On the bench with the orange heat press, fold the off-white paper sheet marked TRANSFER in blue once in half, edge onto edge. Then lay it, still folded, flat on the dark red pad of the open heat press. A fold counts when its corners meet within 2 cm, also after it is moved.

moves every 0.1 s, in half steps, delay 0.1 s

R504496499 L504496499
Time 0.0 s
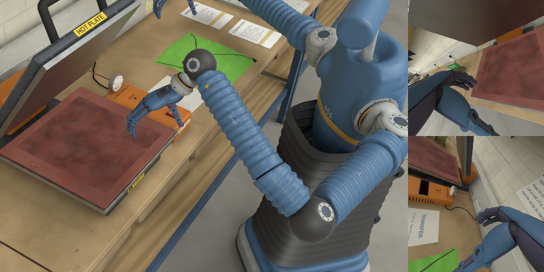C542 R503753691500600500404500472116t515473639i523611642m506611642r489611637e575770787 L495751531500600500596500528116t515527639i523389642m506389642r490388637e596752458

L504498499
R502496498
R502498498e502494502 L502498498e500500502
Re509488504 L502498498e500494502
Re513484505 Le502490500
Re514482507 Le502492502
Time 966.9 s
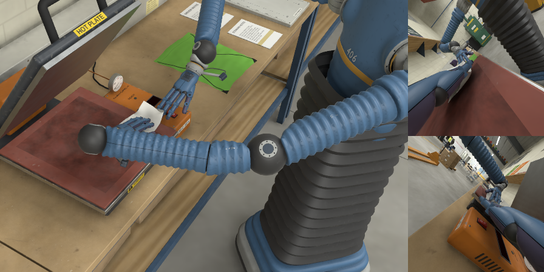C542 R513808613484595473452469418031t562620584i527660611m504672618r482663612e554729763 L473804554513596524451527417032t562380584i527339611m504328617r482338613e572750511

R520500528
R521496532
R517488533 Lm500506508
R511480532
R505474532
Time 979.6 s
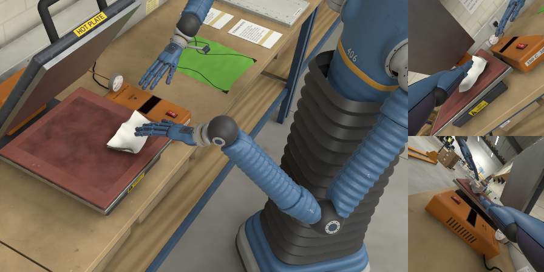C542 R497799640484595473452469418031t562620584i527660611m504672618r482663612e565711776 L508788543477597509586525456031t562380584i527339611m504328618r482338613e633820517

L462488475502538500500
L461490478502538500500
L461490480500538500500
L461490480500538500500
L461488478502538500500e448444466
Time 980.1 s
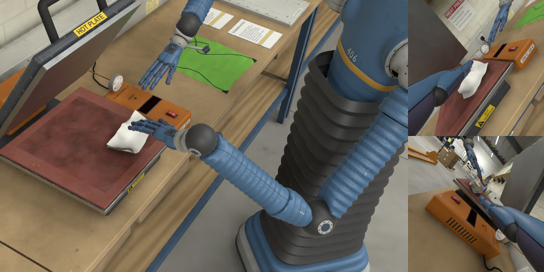C542 R497799640484595473452469418031t562620584i527660611m504672618r482663612e565711776 L498786537482597517565525428031t562380584i527339611m504328618r482338613e619808507

L461490478502538500500
L460490476500538500500
L461490480500538500500
L461490480500538500500
L461490480500538500500
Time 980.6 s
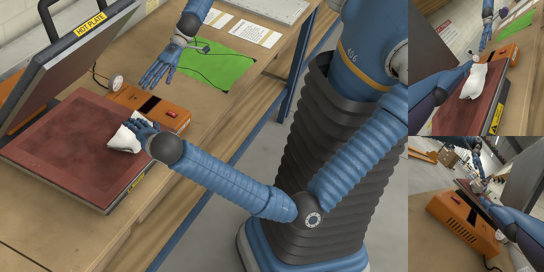C542 R497799640484595473452469418031t562620584i527660611m504672618r482663612e565711776 L487784532490597523535525410031t562380584i527339611m504328618r482338613e604792502

L461488480500538500500
L461488480500538500500e434418497
L461490480500538500500e436404487
L459490480500538500500e437388483
L459490478500538500500e433376494
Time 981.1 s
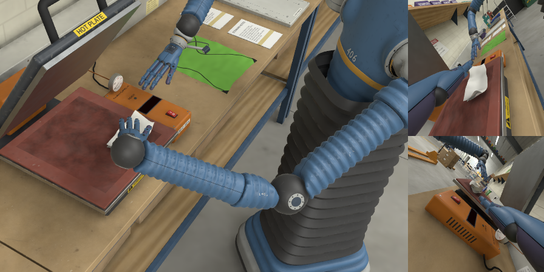C542 R497799640484595473452469418031t562620584i527660611m504672618r482663612e566711776 L476782527499597525501525403031t562380584i527339611m504328618r482338613e587769499

L463488479500534500500e433380512
L479490486500520500500e455422518
hold
hold
L506496499
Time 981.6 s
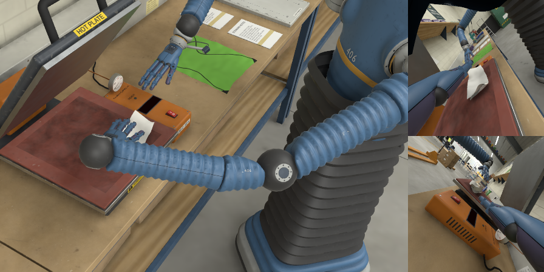C542 R497799640484595473452469418031t562620584i527660611m504672618r482663612e565711776 L469781524504597525482526405031t562380584i527339611m504328618r482338613e579754500

hold
hold
L502496502
L502496502
hold
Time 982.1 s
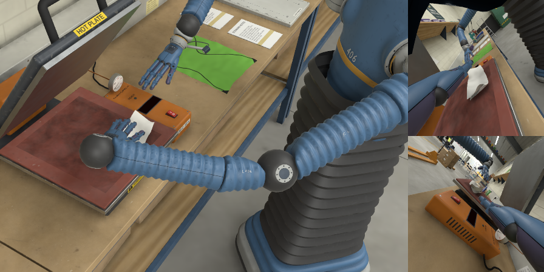C542 R497799640484595473452469418031t562620584i527660611m504672618r482663612e566711776 L469781524504597525482525405031t562380584i527339611m504328618r482338613e579754500

hold
L519500504500486502500
L537504511500470502500
L547506511500462500500
L547504511500462500500
